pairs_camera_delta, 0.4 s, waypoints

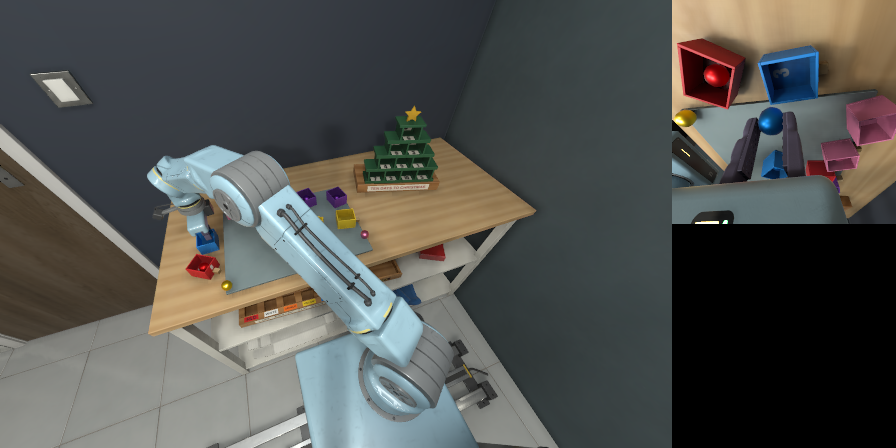R -396 15 706, 0 67 75, -43 -67 60, 27. Base. Camera 626, 0 -66 -75

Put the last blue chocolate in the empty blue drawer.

position x=-29 y=-1 z=+21 rotation rx=+0.3 ry=+1.6 rz=+2.3 grip=-3
